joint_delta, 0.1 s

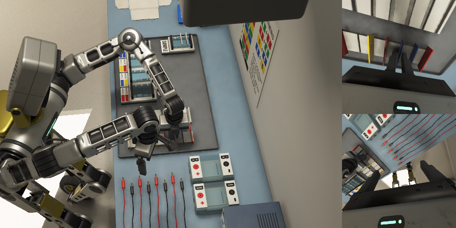R joints 137 1 -126 49 -35 100 -142, 490 -44 332, 0 0 -100, 0 -100 0, 110. L joints -65 144 49 89 -67 66 -26, 496 222 42, 0 0 -100, 92 39 0, 14. Torso joints 331. Base. Camera 748 -671 1559, -16 54 -83, 96 29 0

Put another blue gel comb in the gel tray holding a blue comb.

L500500500500500500500486 B500500500
